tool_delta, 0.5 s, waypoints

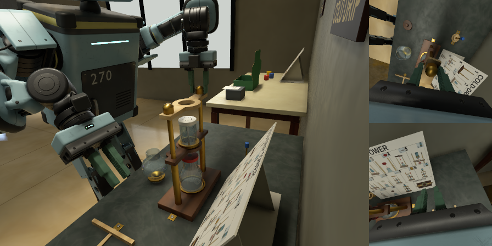R -145 239 321, 56 77 -33, -51 0 -86, 18. L 37 166 671, -1 100 0, 93 1 -37, 36. Base. Camera 519, -3 39 92, 100 7 0

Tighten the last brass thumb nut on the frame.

R501500500 L498501500500500558489 B500500500
